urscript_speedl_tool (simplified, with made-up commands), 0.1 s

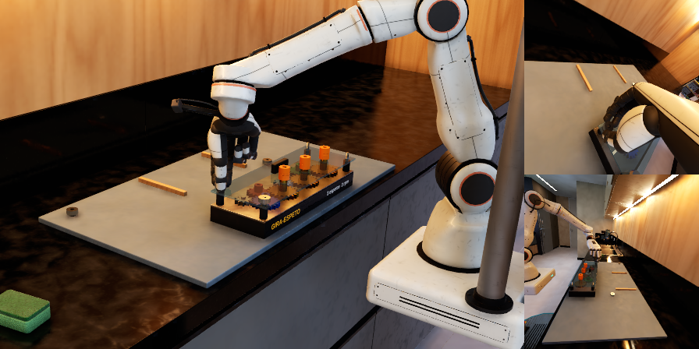R -59 623 1574, -1 100 0, 0 0 100, 16, tips 21 48 176, 34 85 177, 9 84 177, -14 57 86, -30 57 78. Base. Camera 736, 2 36 93, 100 -5 0

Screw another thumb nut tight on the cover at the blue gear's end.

speedl(in_tool([0.003, 0.003, 0.000, 0.02, 0.01, 2.01]), a=5)
rq_move(253)
set_thumb([0.000, 0.000, 0.000])
set_index([0.000, 0.000, 0.000])
set_middle([0.000, 0.000, 0.000])
set_ring([0.000, 0.000, 0.000])
set_little([0.000, 0.000, 0.000])
set_base([0.000, 0.000, 0.00])
